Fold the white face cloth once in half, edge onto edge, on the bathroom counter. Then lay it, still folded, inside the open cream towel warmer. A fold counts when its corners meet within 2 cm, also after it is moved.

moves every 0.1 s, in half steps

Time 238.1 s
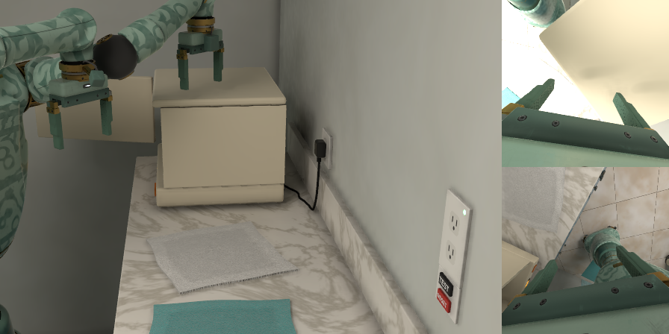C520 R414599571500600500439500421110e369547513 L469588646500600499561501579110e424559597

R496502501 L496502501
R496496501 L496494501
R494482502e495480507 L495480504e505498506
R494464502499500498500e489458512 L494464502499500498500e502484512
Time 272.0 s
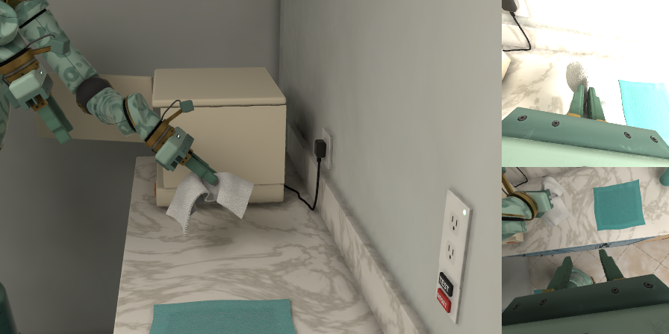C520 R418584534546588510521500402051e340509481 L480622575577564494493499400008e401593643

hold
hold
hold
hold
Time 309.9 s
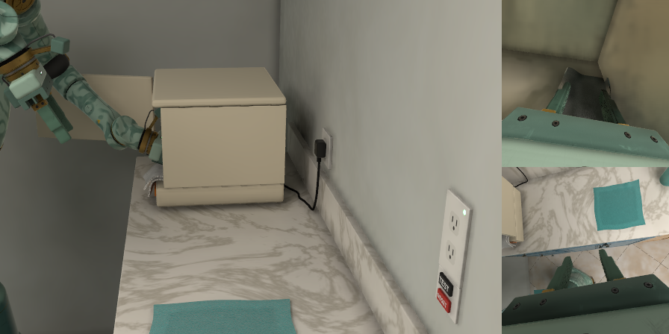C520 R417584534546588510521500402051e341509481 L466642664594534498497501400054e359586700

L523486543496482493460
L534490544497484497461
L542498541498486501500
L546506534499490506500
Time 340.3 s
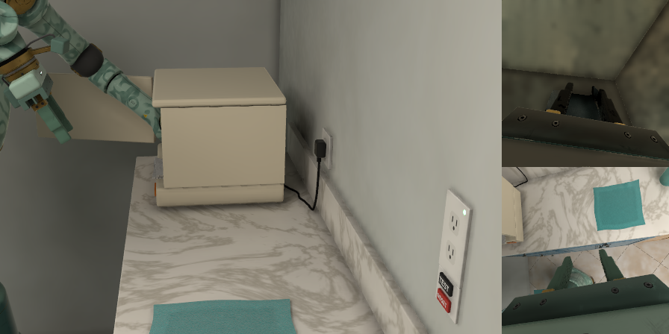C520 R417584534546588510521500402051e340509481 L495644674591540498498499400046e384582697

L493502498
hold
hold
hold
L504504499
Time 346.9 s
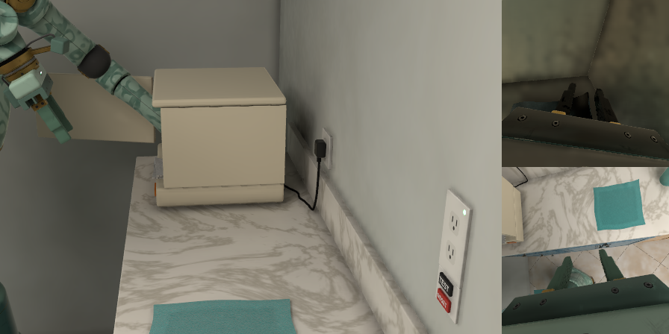C520 R417584534546588510521500402051e340509481 L498645659588538472470500404036e389582693

L493486501497498490500
L491484502497500490500
L487482503495500488500
L480482511495496488500
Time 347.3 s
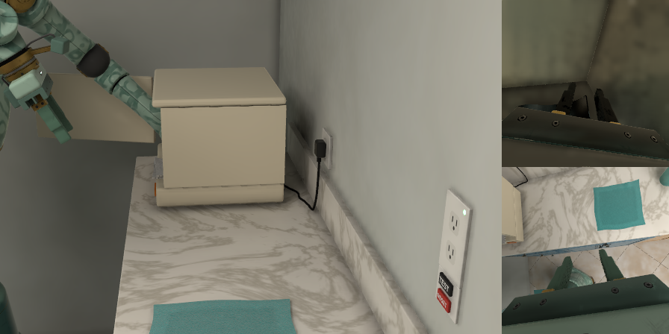C520 R417584534546588510521500402051e340509481 L497642660591530472471500404036e389581694

L471484521498490491494
L464490538499482496500
L461496556501476502489
L462502567501472507500
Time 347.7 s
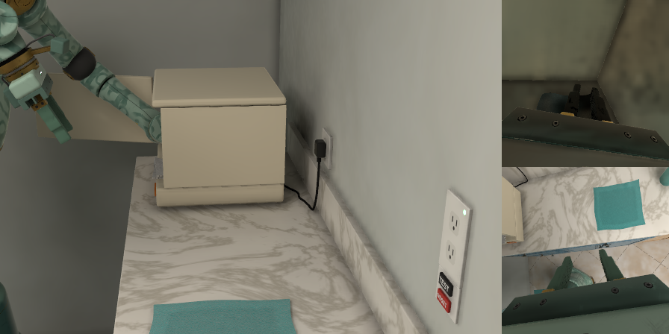C520 R417584534546588510521500402051e340509481 L491640667594528483482500402020e378584697

L468508571502472512494
L477512566501474514500
L485514554500480513500
L490512532501488507500
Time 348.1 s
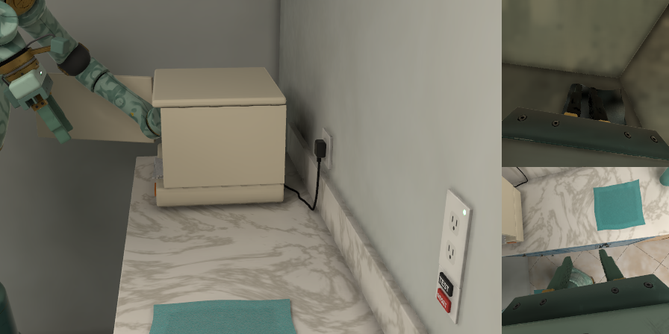C520 R417584534546588510521500402051e340509481 L486642680593537500500500400014e374582701

hold
L497502503
hold
L497502500500502500486
L500502487500510500500
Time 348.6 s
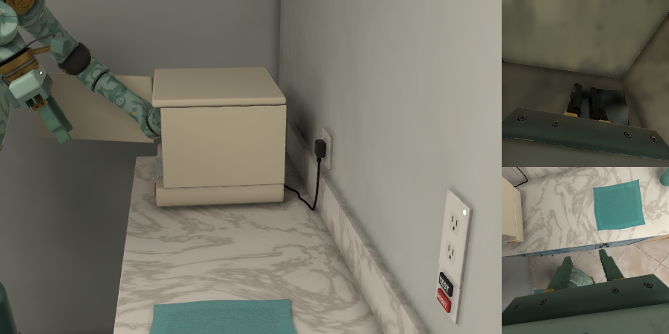C520 R417584534546588510521500402051e340509481 L486642682593538502502500400003e374582701

L504502473500518500500
L509502461498522501500
L513506456498524504500
L514508457501524504500
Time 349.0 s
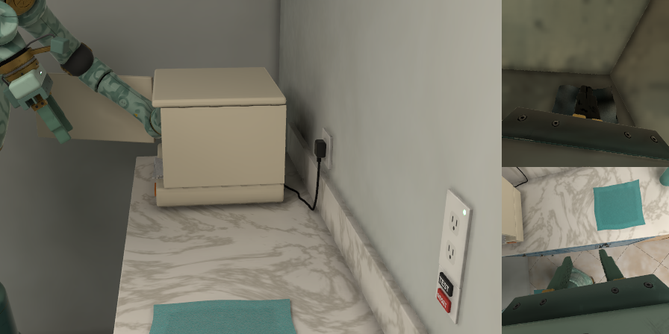C520 R417584534546588510521500402051e340509481 L488642675592538490489500401000e377582700

L513512463501520504500
L510510474500514503500
L506508485
L499508496500504500500
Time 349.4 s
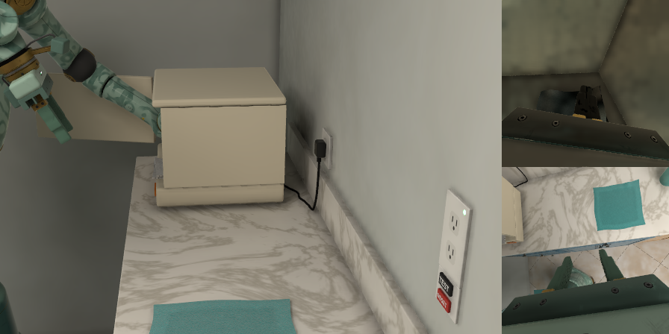C520 R417584534546588510521500402051e340509481 L492644667589541478476500403000e379585696

L497504503500502500500
hold
L497502503
hold
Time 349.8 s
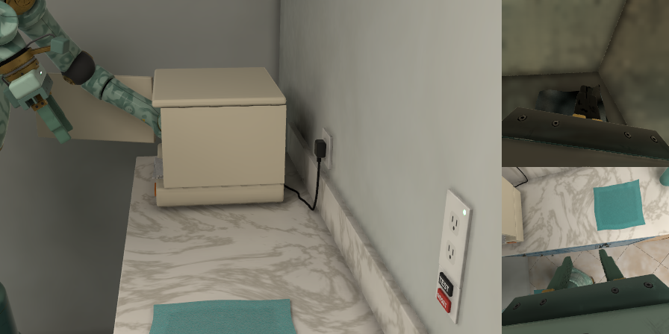C520 R417584534546588510521500402051e340509481 L492644667588541477475500403000e378587695

L502508496
L507514489500502500500
L509516482500504503500
L508516481500504503500
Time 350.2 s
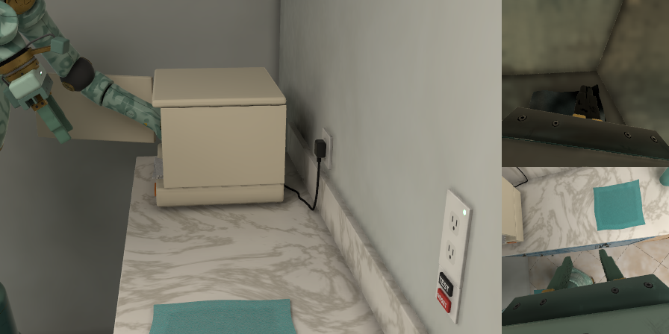C520 R417584534546588510521500402051e340509481 L494646665588541476474500403000e379590690

L509510482501504502500
L506510479501504502500
L506506485
L502504490
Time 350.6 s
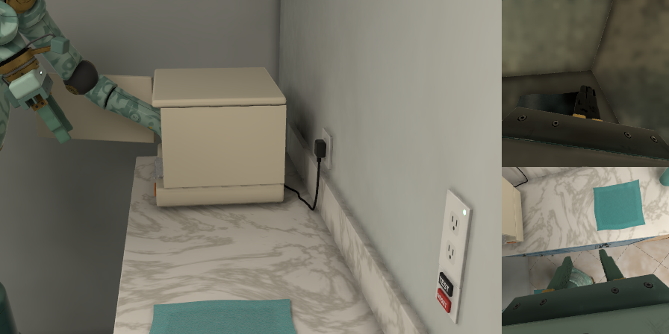C520 R417584534546588510521500402051e340509481 L496648660587543474471500404000e382591686

L498502494
hold
hold
L496500501
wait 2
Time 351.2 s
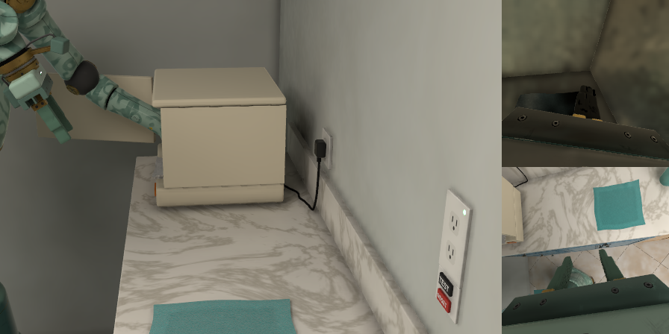C520 R417584534546588510521500402051e340509481 L497648660587543474471500404000e382591686

L496504501
hold
L496504501
hold
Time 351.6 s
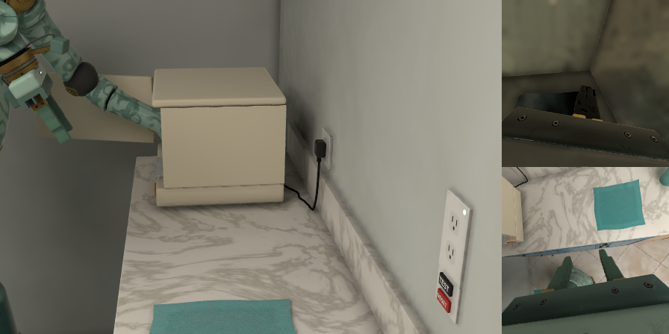C520 R417584534546588510521500402051e340509481 L497649660587543474471500404000e382592685

L496504501
hold
hold
L496504501
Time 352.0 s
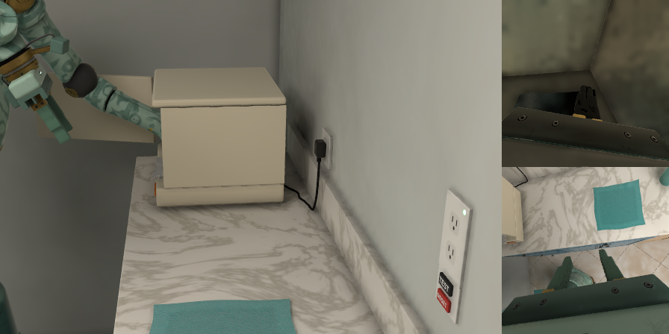C520 R417584534546588510521500402051e340509481 L497649660587542474471500404000e382593684

hold
hold
hold
L496506501
hold
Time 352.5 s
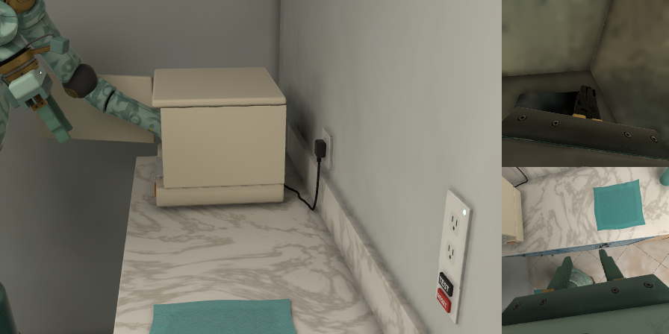C520 R417584534546588510521500402051e340509481 L497649660587542474471500404000e382593683

hold
L497494500
L497488500498502501500
L495482504499502498500
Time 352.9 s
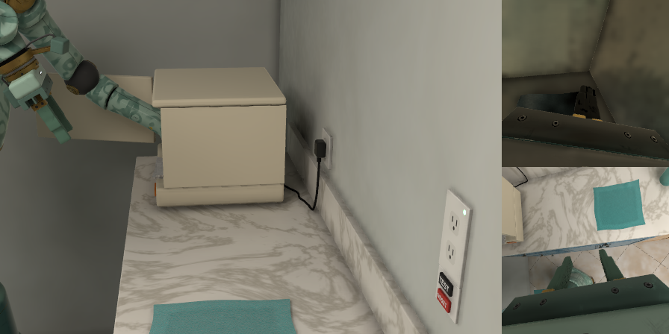C520 R417584534546588510521500402051e340509481 L497648659586543473470500404000e383591686

L491476502498500494500
L488472507497496490500
L483474517495492488500
L475480536497484490500
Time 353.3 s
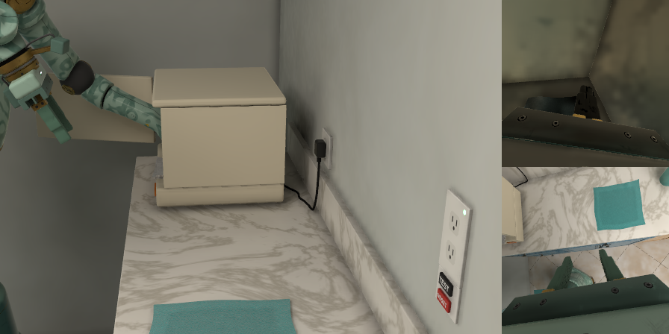C520 R417584534546588510521500402051e340509481 L495642661589537475473500404000e378592688

L465488558499476496500e514456551
L462498573500470503500e524444558
L464510579501468507500e521460532
L474514569500470510500e520478512
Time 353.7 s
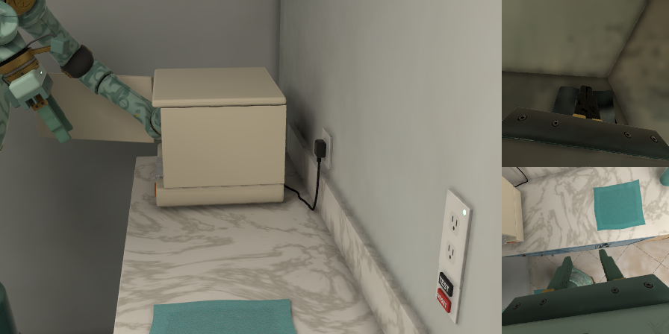C520 R417584534546588510521500402051e340509481 L489641675593537493493499400000e376582700

L482510554500476510500
L489508530499486506500
hold
hold
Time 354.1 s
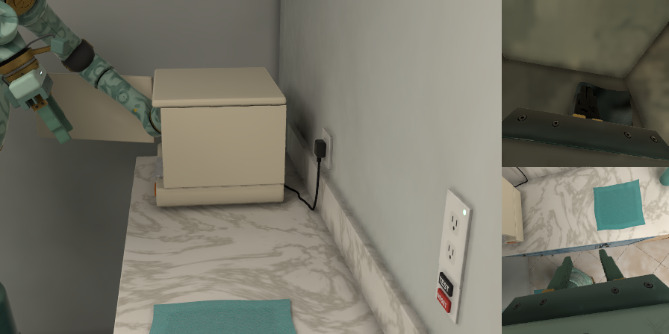C520 R417584534546588510521500402051e340509481 L487642682591541504505499400000e376580702

hold
L499504511501498502500
L504508520503496503500
L504516517500496503500
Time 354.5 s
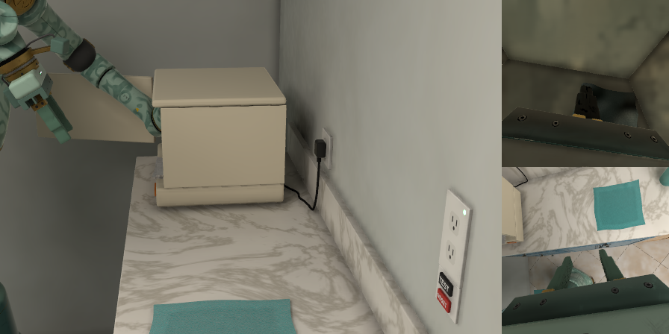C520 R417584534546588510521500402051e340509481 L488643684590543506506501400000e378579702

L503522510500496503500
L498524504
L496520501500498503500
L494514502
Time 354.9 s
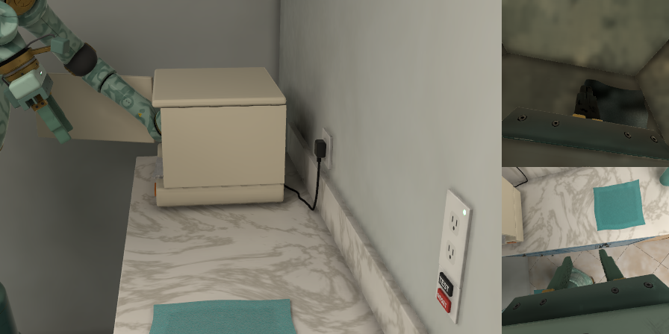C520 R417584534546588510521500402051e340509481 L489648685589544507508500400000e379582699

L497508503
hold
hold
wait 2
L494506502
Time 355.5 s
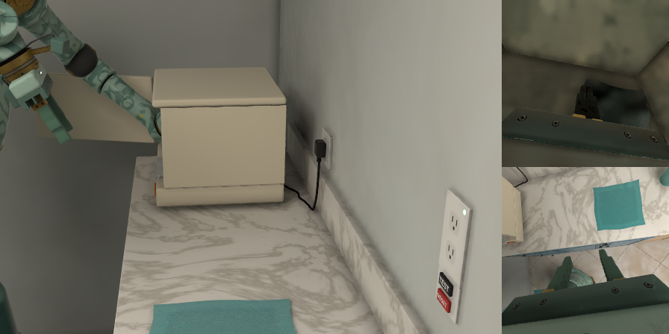C520 R417584534546588510521500402051e340509481 L489648685589545508508501400000e379582699

hold
L496506501
hold
hold
L497504503
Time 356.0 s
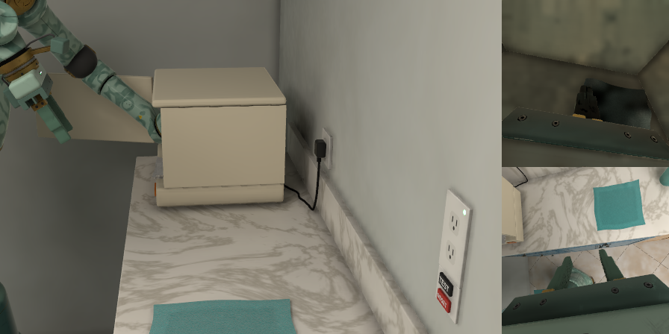C520 R417584534546588510521500402051e340509481 L489649685589544508508500400000e379583698

L498504504
L502504506
L508504509
L510504510
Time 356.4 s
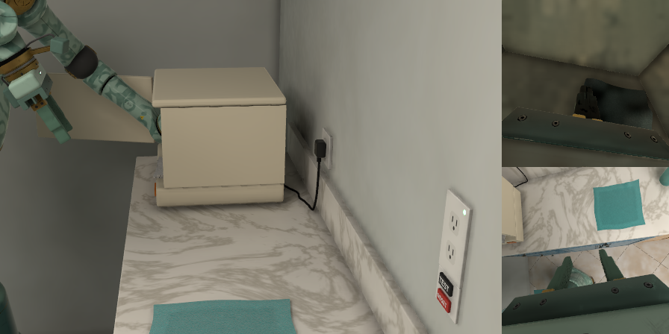C520 R417584534546588510521500402051e340509481 L490649686589544508508500400000e380583697

L510504510
L512502511
L512504511
L513504510
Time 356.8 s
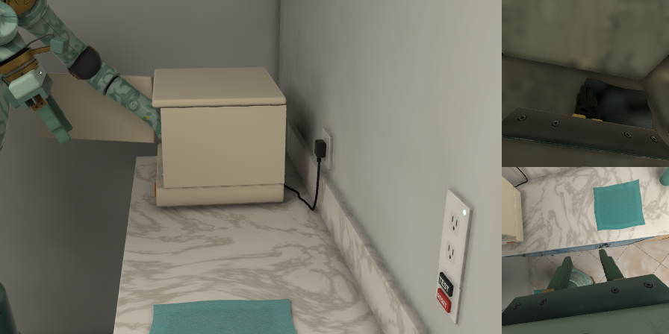C520 R417584534546588510521500402051e340509481 L493649688589544507508500400000e382583696

L512504511
L510502510
L508502509
L505504509
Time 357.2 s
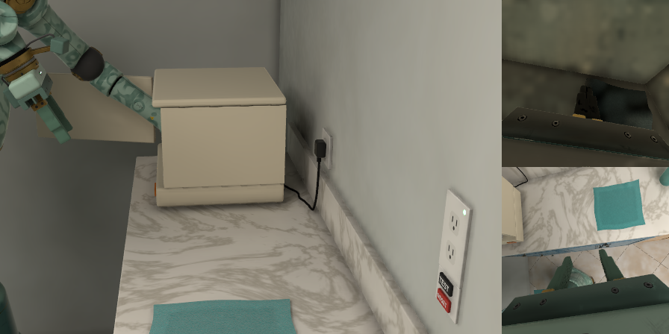C520 R417584534546588510521500402051e340509481 L496649689589544507508500400000e385584694

L502504506
hold
L497502503
hold
hold
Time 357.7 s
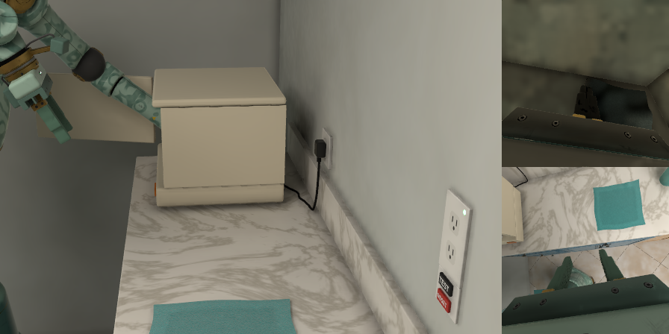C520 R417584534546588510521500402051e340509481 L498649690589544507508500400000e386584693

hold
L490474498501502486500
L479450497501504473500
L453450497501502470500
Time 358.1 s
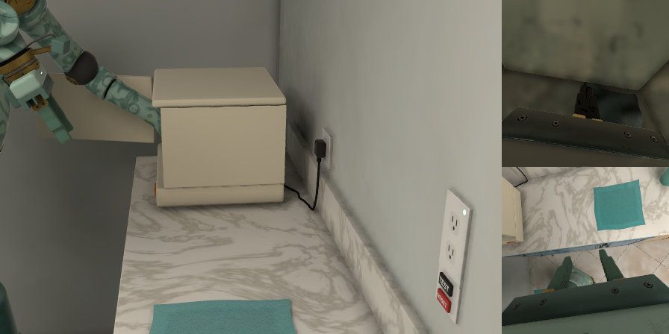C520 R418584534546588510521500402051e340509481 L496644689593536506507500400000e380586694

L431460495501502473500
L417474494501500479500
L414488493500498482500
L414496490500498487500
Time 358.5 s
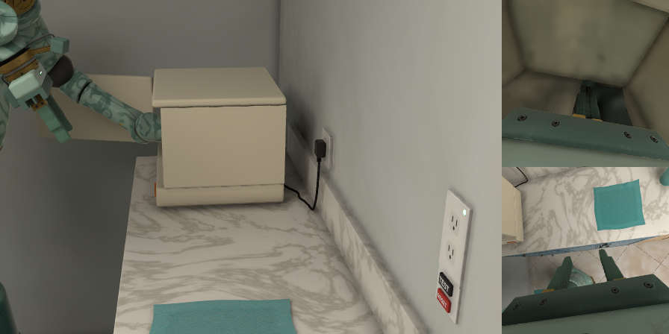C520 R417584534546588510521500402051e340509481 L478638688598521507507500400000e363589697

L415498488501496492500
L416496486500496497500
L413496486500494500500
L415496485500494503500
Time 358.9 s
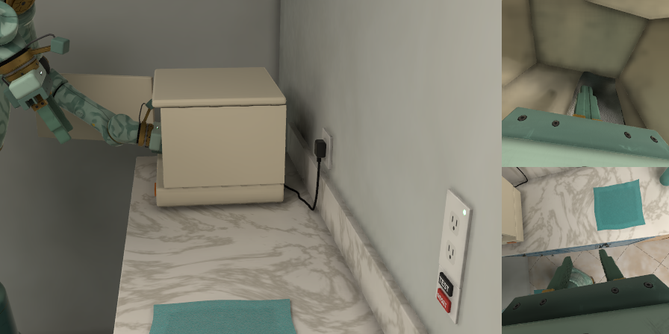C520 R417584534546588510521500402051e340509481 L461637684597520511511501401000e346589697

L417498481498494504500
L418498479499494506500
L422498481499494506500
L450500490
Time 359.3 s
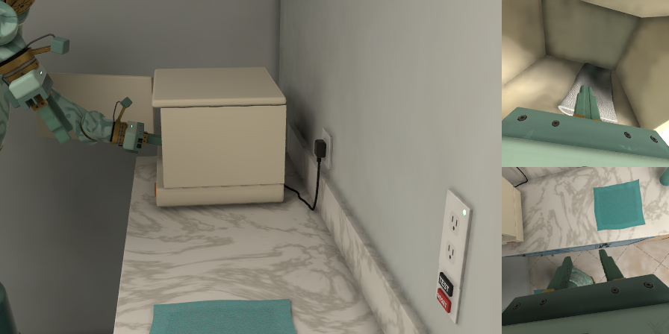C520 R417584534546588510521500402051e340509481 L444636680596525515515501401000e331586695

L482502497
hold
hold
hold
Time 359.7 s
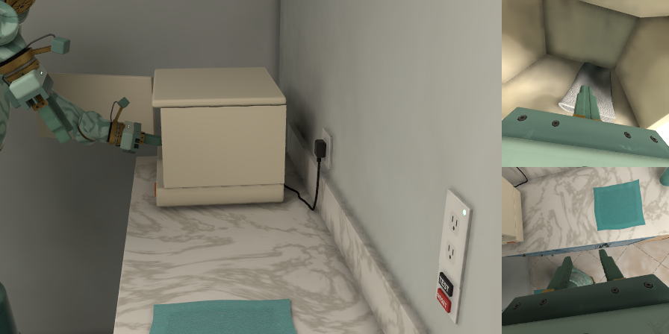C520 R418584534546588510521500402051e340509481 L444636679596524514515501401000e330586695

hold
L495506504
hold
L497506503
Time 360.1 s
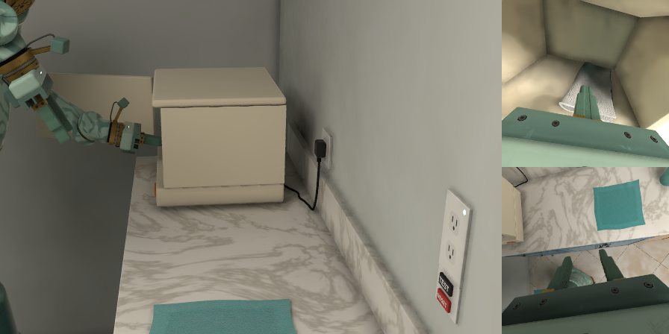C520 R417584534546588510521500402051e340509481 L444636680596524514515501401000e330586695

hold
hold
L461502491498496501540
L428502479498492501540
L413504473497492500540
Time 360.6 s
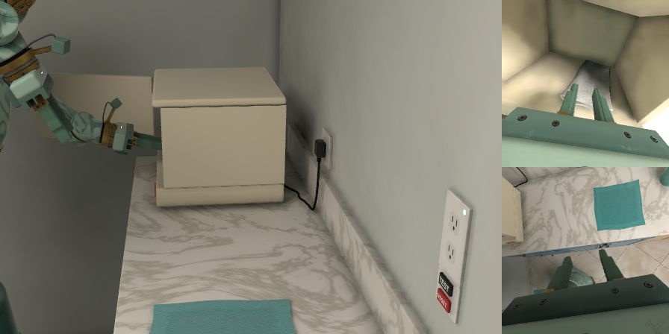C520 R418584534546588510521500402051e340509481 L437636677595525517518500402040e324585692

L414508475499494498540
L416510476500494497500
L422510478500494497500
L452506485
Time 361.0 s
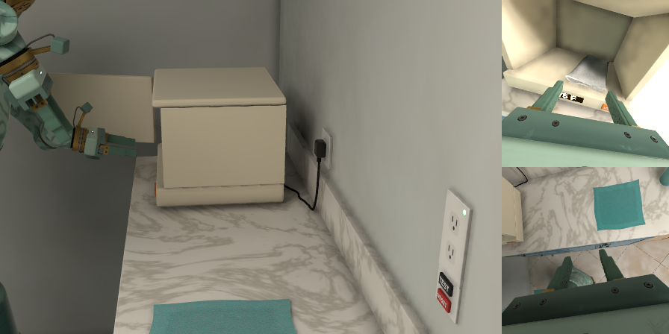C520 R417584534546588510521500402051e340509481 L420637672595524522522500403080e312582686

hold
L497504503
hold
hold
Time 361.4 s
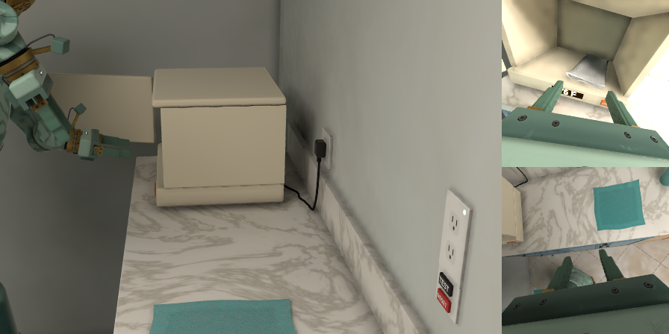C520 R418584534546588510521500402051e340509481 L418637671595524522523499403080e310581686

hold
hold
hold
hold
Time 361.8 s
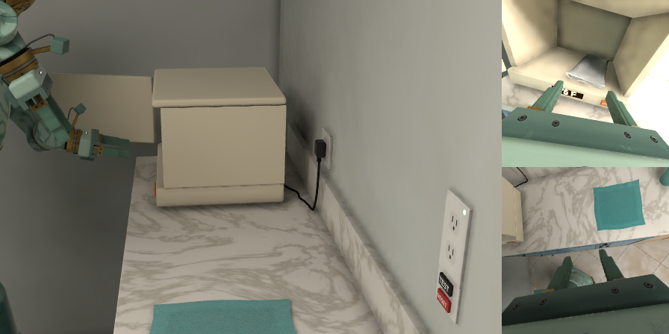C520 R417584534546588510521500402051e340509481 L418637671595524522522499403080e311581686

hold
hold
hold
hold
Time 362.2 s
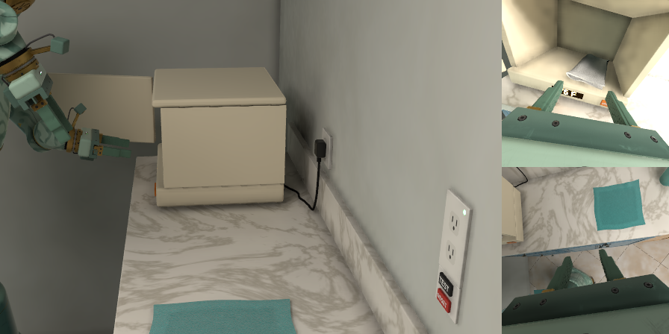C520 R417584534546588510521500402051e340509481 L418637671595524522522499403080e311581686

hold
hold
hold
hold
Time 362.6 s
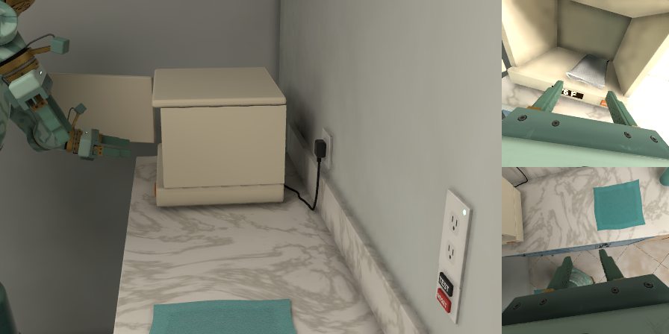C520 R417584534546588510521500402051e340509481 L418637671595524522522499403080e311581686

done
